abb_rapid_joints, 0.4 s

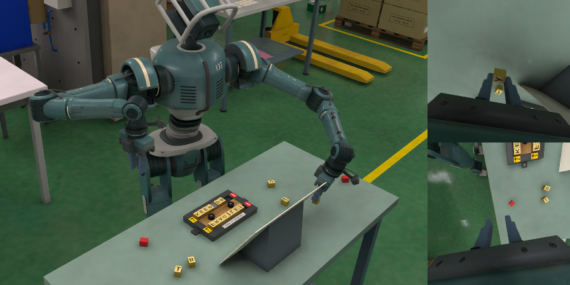R joints 72 88 -60 136 -82 98 120, 291 -328 260, 0 1 -100, 95 33 0, 28. L joints 66 43 -77 73 88 -89 53, 493 274 77, -22 -14 -96, 44 -90 3, 25. Torso joints 494. Base. Camera 1511 -843 1163, -72 47 -52, 52 85 6
T_ROB_R: MoveAbsJ [72.2,87.9,-60.2,136.1,-81.5,98.4,119.7], vmax, fine, tool0;
T_ROB_R: g_MoveTo 28.2;
T_ROB_L: MoveAbsJ [66.2,43.3,-76.9,72.7,87.8,-89.3,53.1], vmax, fine, tool0;
T_ROB_L: g_MoveTo 25.2;
Set_torso [494.4];
Set_base [0.0,0.0,0.0];

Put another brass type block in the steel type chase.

T_ROB_R: MoveAbsJ [72.1,88.0,-60.3,136.1,-81.6,98.3,119.6], vmax, fine, tool0;
T_ROB_L: MoveAbsJ [65.5,50.3,-81.4,95.6,81.8,-88.1,41.3], vmax, fine, tool0;
T_ROB_L: g_MoveTo 16.2;
